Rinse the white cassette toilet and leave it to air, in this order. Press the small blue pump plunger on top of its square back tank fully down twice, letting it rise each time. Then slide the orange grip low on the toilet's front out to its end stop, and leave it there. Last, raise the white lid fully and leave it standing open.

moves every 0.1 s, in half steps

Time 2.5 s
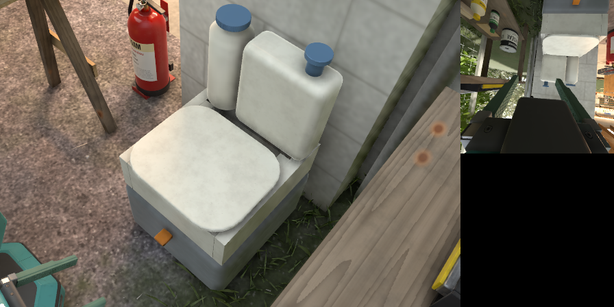C555 R452681309568546556435503576080e346629275

R500500500500500500460
R518496521494498494460
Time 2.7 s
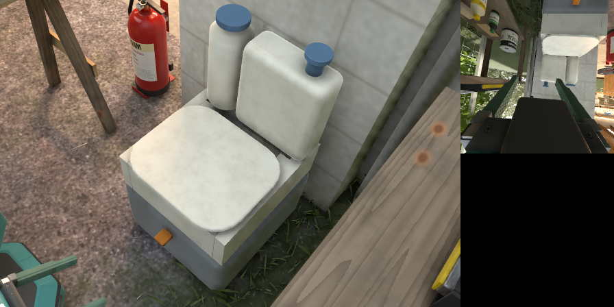C555 R452681310569546556435504576080e346629275

R545490557484494487460
R561488581479492484500
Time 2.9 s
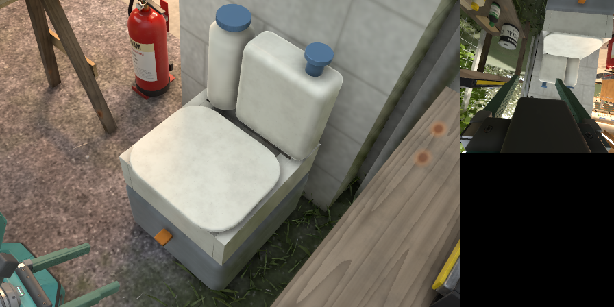C555 R458680317569547555433513573077e350628277

R565488585479492482500
R564490586480492480460
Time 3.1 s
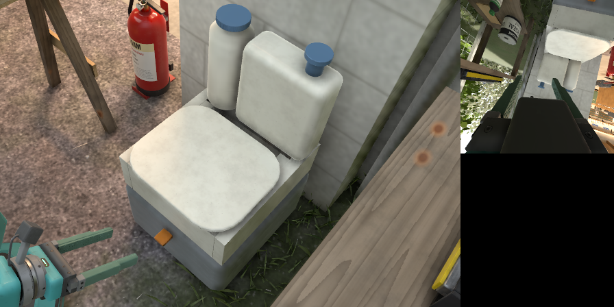C555 R465678326570547553432523569059e357627280

R564490586480492480460
R564488586479492482460
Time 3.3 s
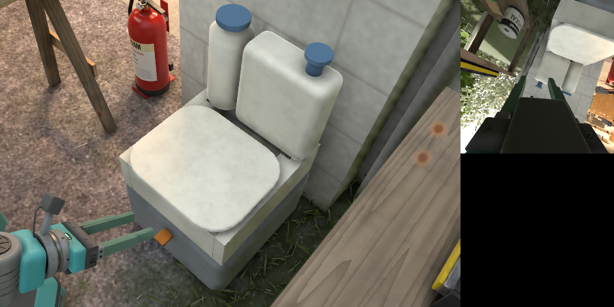C555 R473677336572546552432533565041e365625283

R564488586477492480460
R565488585479492479460
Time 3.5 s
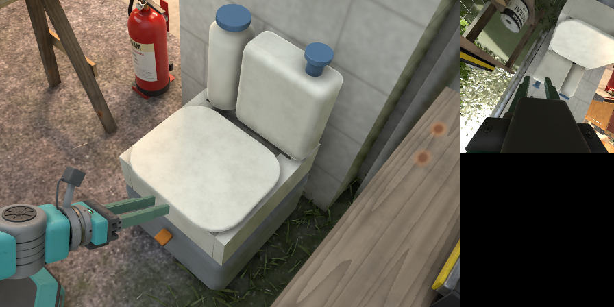C555 R480676345573546551432543559027e373623288

R565490585480492480500
R565488585479492482500
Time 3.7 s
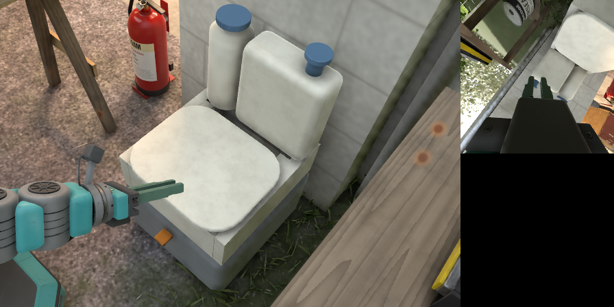C555 R487675354574545550433552553009e381621294

R565486582477494480500
R562486585479492479500
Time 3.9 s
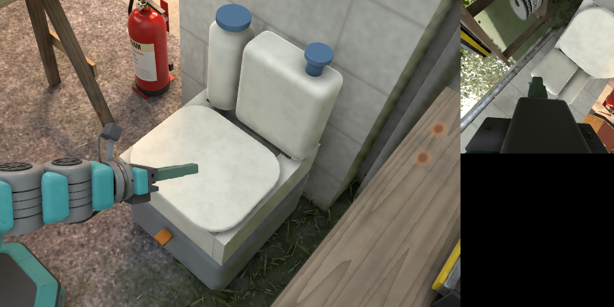C555 R494673363576544548436561546000e389619302

R562488585479492479500
R564488583479492479500
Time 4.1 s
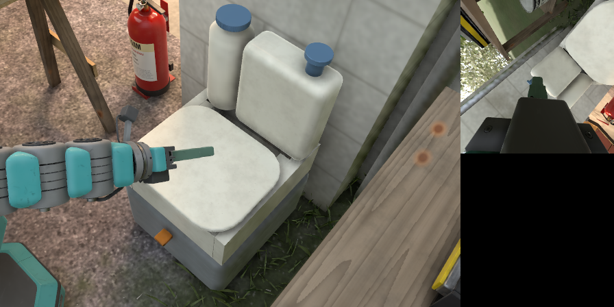C555 R502672373577543547439569538000e397618310

R564484583480492480500
R564486583480492480500
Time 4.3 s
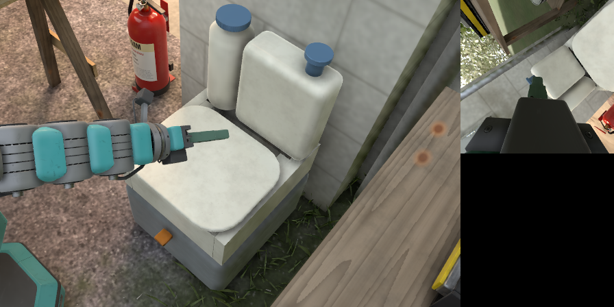C555 R509671382579541546442576531000e403617319

R564484583479492479500
R562486585479492479500
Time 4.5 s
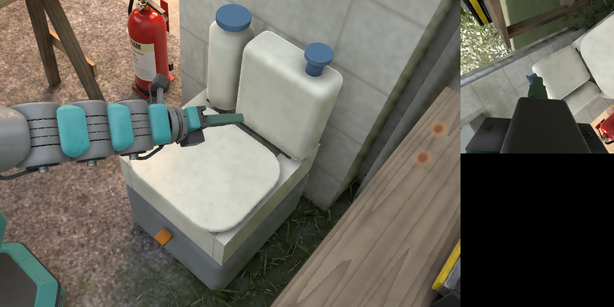C555 R516669391580539545447582522000e409617329

R564486583479492479500
R562486585479490482500
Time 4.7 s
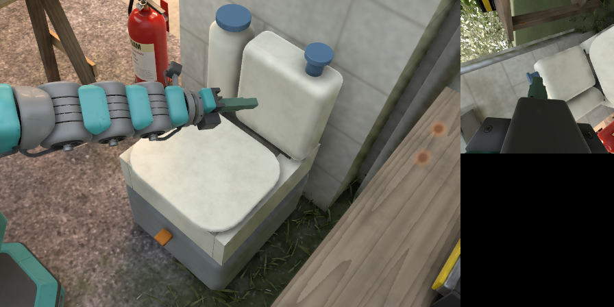C555 R523668401581538545452587513000e415618339

R564484583479490482500
R562484582479492479500
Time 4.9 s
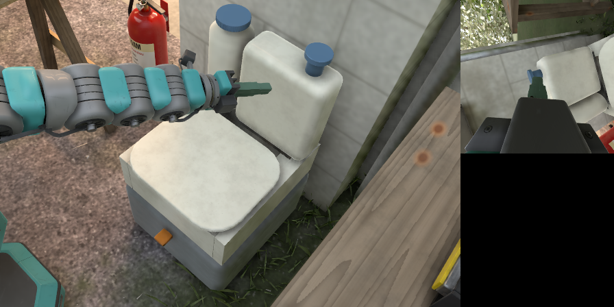C555 R530666410582536545458591504000e420620349

R562484582479492479500
R564484583480492480500
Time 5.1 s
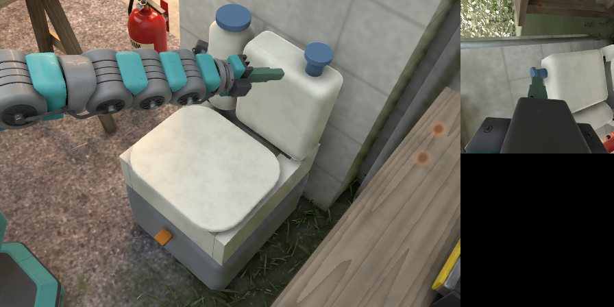C555 R537665420583534544464593495000e425623359

R562486582480492480500
R544490561484492484500
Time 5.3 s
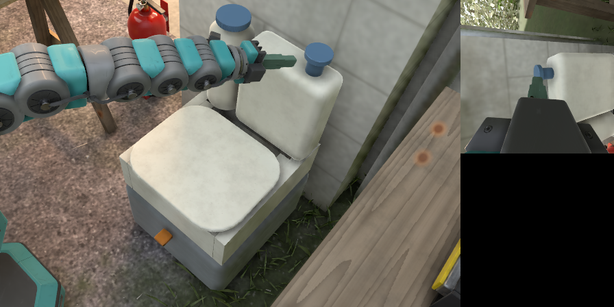C555 R544664428584532544471595487000e430628369

R518492527
hold
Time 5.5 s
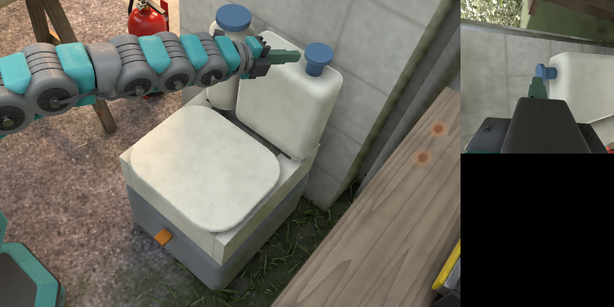C555 R545664430584532545472595485000e433630371

R497496500
hold
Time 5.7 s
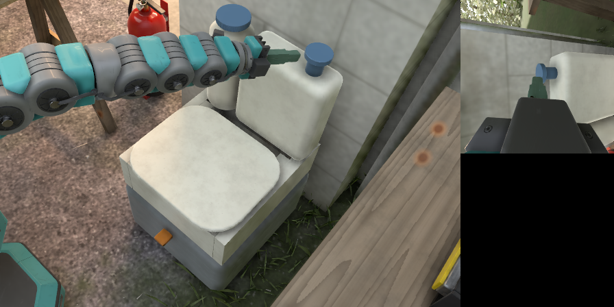C555 R545664430584531545472595485000e433630371

R518500516
R548500540501500496500
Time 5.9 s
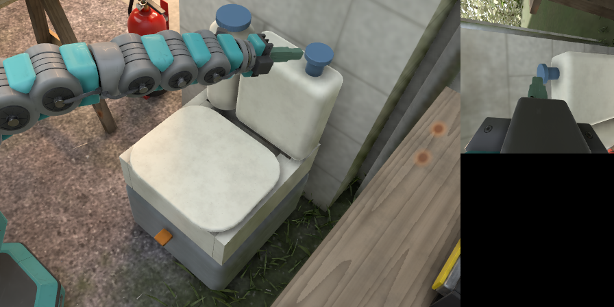C555 R548663433584531545473595485000e434631373

R565510554
R566510555504498496500
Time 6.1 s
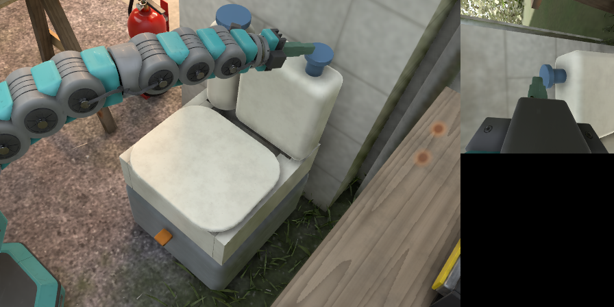C555 R556665439584530545474595486000e441638378

R552520544504498496500e558570535
R533544527
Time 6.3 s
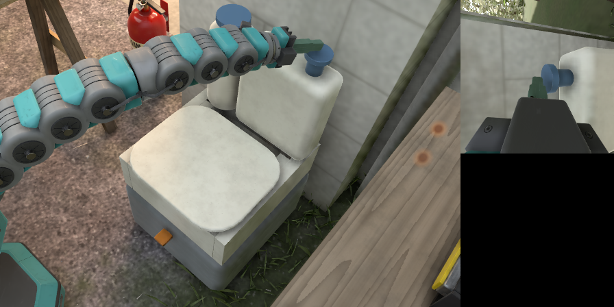C555 R561668445584528546475596487000e447646381

R513564513
R506572500
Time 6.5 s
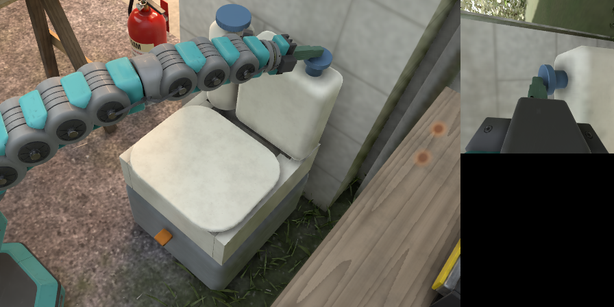C555 R562674445585527546476596487000e449650383

R504572499
R504554499
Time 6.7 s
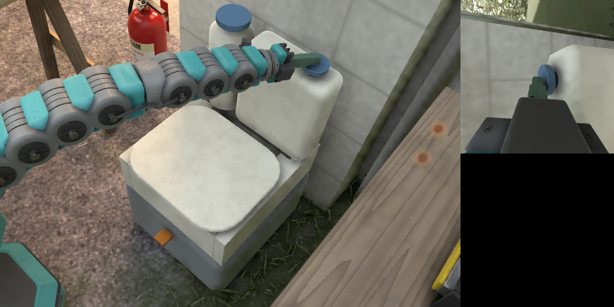C555 R562679445585526546477597488000e450652383

R503520500
R503474500
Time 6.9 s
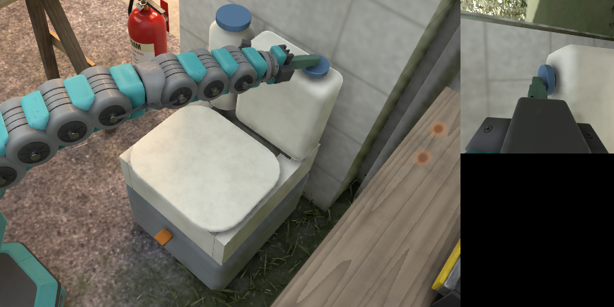C555 R562678445585526546477597488000e450652383

R503442500
R503430500
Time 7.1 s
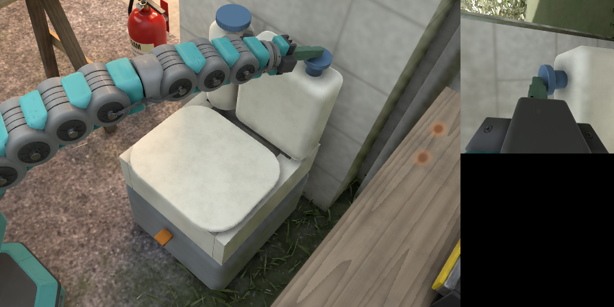C555 R562670445585527546476596487000e449650383

R501450499
R500498497
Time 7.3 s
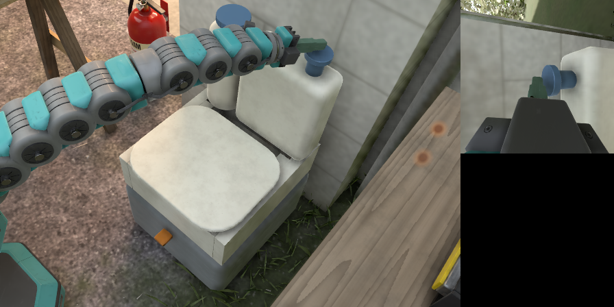C555 R563667445584528546475596487000e450649383

R497534497
R499548499
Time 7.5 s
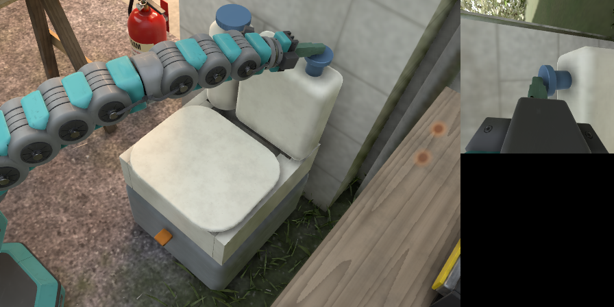C555 R563671445585527546476596487000e449649383

R499556499
R499562499
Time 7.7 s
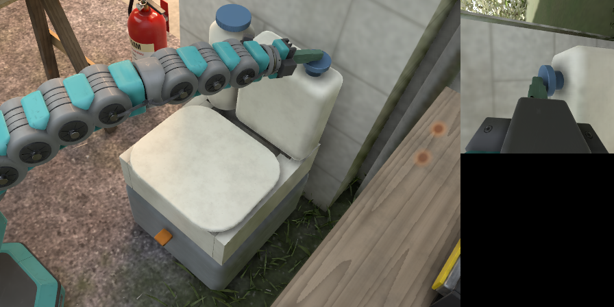C555 R563676445585526546477597488000e450651383

R499556499
R499540499
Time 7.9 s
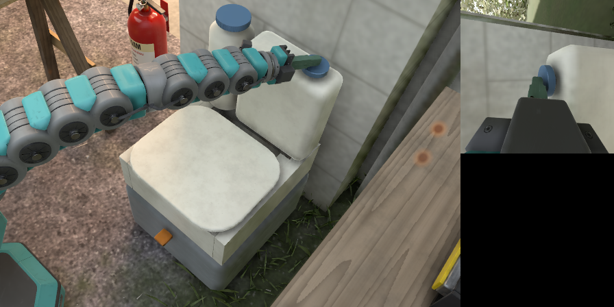C555 R563680445585525546478597488000e450653383

hold
hold
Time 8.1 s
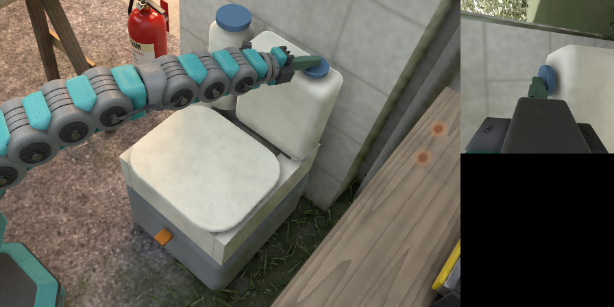C555 R563680445585525546478597488000e450653383

R499472499
R497428497496500504500
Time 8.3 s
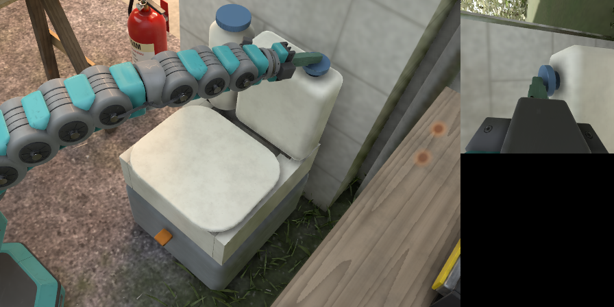C555 R563674445585526546477597488000e450652383

R489416492493496501500
R477432486492492500500
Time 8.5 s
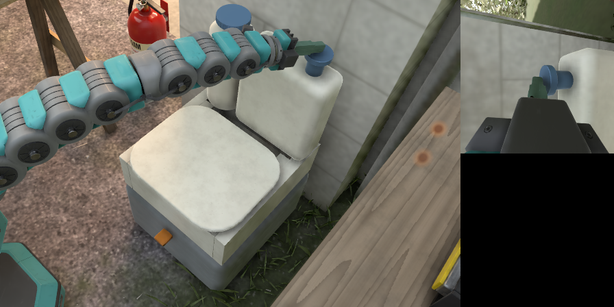C555 R561667444584528547477596484000e449648382

R463468480487488496500
R456508470483486494500
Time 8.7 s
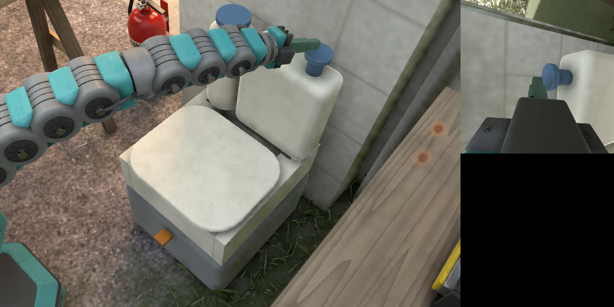C555 R557665442582529549480595478000e446643379

R455524466482484493500
R450536467479482493500
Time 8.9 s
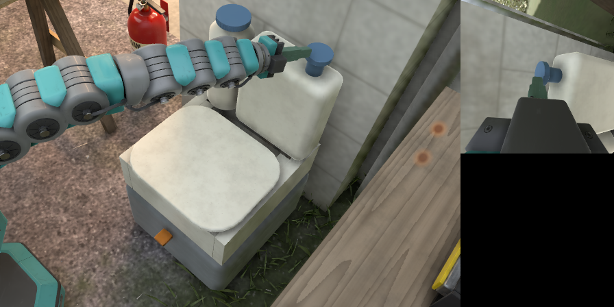C555 R552669438580530552484594470000e443639375

R448538467477482492500
R443544463475482492500
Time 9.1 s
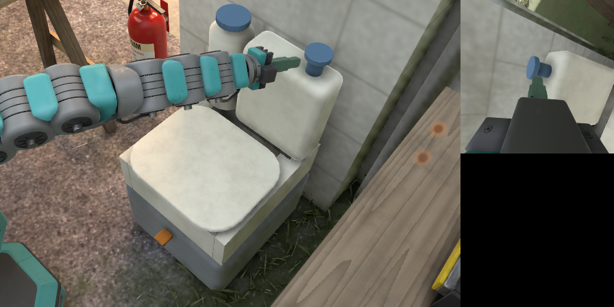C555 R546674434577532555490592461000e440638368

R439546459475480492500
R436552459472478492500
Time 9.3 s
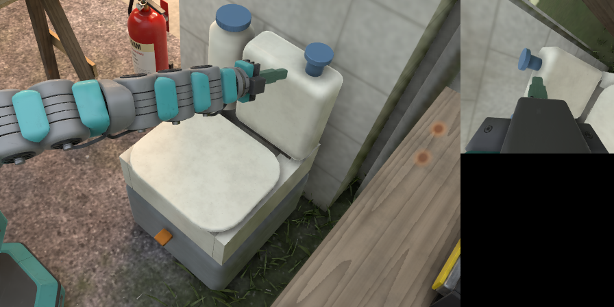C555 R539679430574535558496588452000e438638360

R435552458472476492500
R435552455472476492500
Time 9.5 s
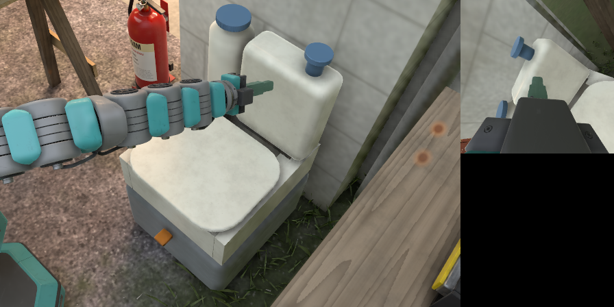C555 R531685426570538561504582444000e436638351

R435552455470476490500
R436552453470476490500
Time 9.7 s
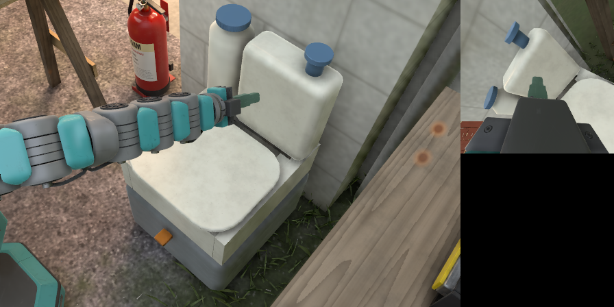C555 R524692422566542563513575436000e434639344

R435554452472476492500
R436554451469476492500
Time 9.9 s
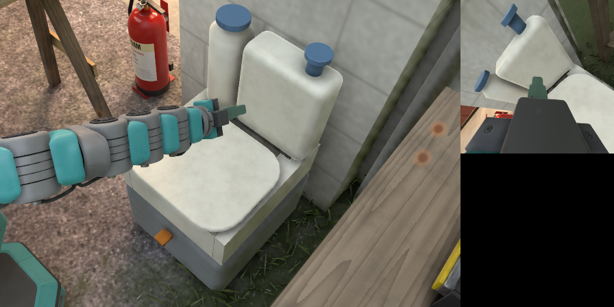C555 R516698417562546564522568430000e432639337

R436554453469476492500
R435554452472476492500
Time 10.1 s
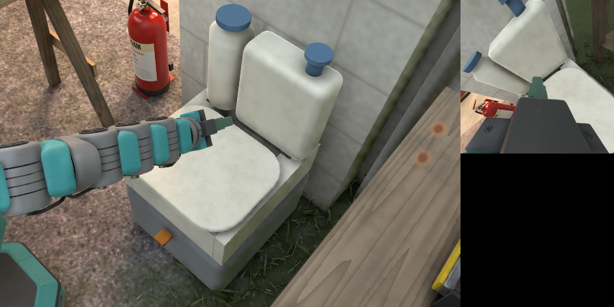C555 R509703412558551564531559425000e430639332

R436554451472478492500
R436556451469476492500
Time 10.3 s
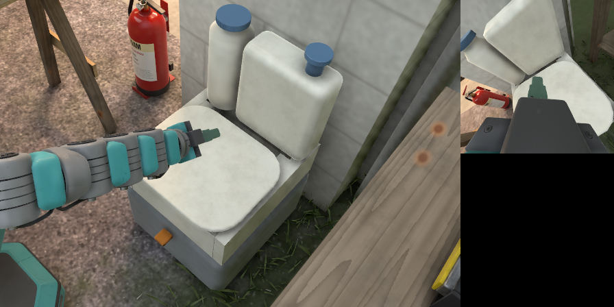C555 R502709407555555563539550423000e427639327

R438556449469476492500
R435558449472476492500
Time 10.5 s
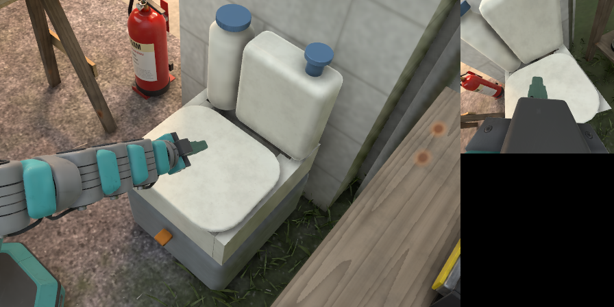C555 R495716402551560562548540422000e425639323

R438556449472476492500
R436556451470476493500
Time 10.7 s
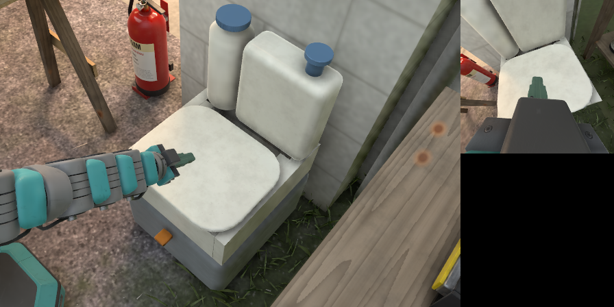C555 R487722398548564560556530423000e422639320

R439554451470478490500
R442558453470476490500
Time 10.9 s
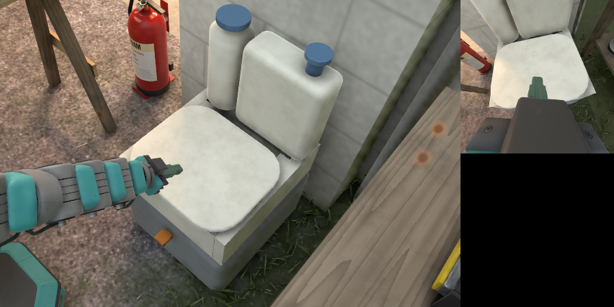C555 R480728393546568557564519425000e420639318

R450560456470476490540
R455568460472478492540
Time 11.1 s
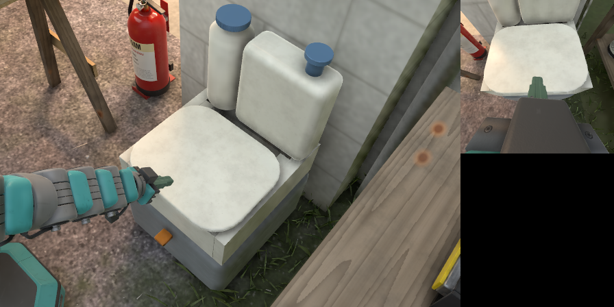C555 R475735389544572553571509430000e418639318

R460574466475482494540
R467584473482488496540
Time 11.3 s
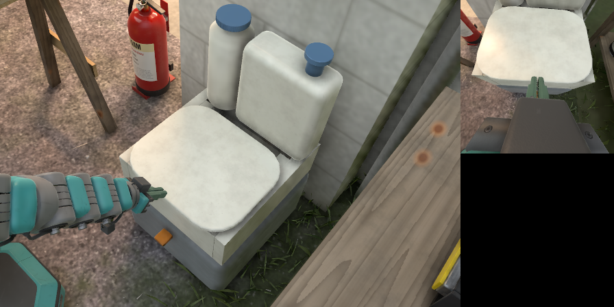C555 R471744385542576550575501434007e419641320

R472594480492494500540e535558501
R479600484496498501540e548576494
